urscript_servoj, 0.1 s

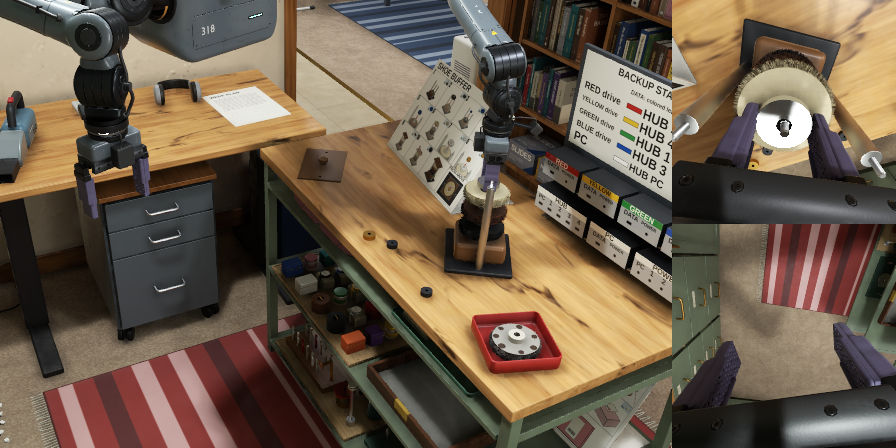R joints 16 110 -20 130 -75 12 125, 300 -463 394, 0 0 -100, 0 100 0, 94. L joints 89 39 -117 72 -64 8 -19, 561 345 213, 0 0 -100, 60 -80 0, 51. Torso joints 673. Base. Camera 1340 -1090 1099, -55 64 -54, 74 67 3
servoj([0.2765, 1.9124, -0.3545, 2.2615, -1.3120, 0.2132, 2.1815]) # right
rq_move(0) # right
servoj([1.5574, 0.6888, -2.0349, 1.2507, -1.1191, 0.1371, -0.3322]) # left
rq_move(117) # left
set_torso([0.673])
set_base([0.000, 0.000, 0.0000])

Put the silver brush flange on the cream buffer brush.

servoj([1.5618, 0.6872, -2.0434, 1.2522, -1.1144, 0.1412, -0.3766]) # left
rq_move(144) # left
